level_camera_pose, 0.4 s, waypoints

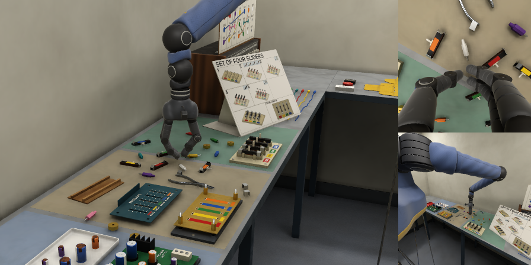R -49 575 1513, 1 100 0, -99 1 -14, 6, tips 0 -14 175, 15 12 176, -15 15 178. Base. Camera 1465, 1 32 95, 100 -2 0
R488644628501600500401501486006t500500500i500500500m500500500 B500500500

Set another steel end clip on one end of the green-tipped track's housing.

R502633633502600504411504455000t500505498m500493498
